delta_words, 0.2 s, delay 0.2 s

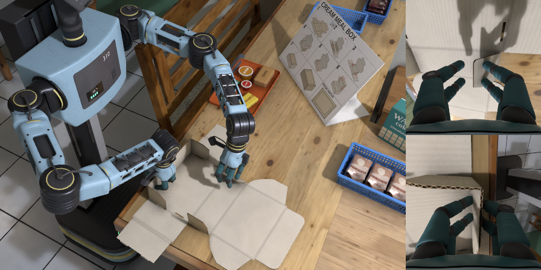R -132 1104 745, -15 98 10, -81 -18 56, 0, tips 19 -6 130, 19 7 130, -19 7 130, -19 -5 131. L 92 1084 750, -10 98 -15, 55 18 81, 30, tips 18 23 131, 19 -23 131, -19 -23 131, -19 23 131. Base. Camera 1139, 1 76 65, 100 -1 0

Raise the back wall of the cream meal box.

R left 2 down 6 tipaway 0t500521487i500469478m500469478r500533477 L right 21 up 3 away 40 tipaway 9 tipright 6 close 1t500499500i500500500r500500500 B500500500
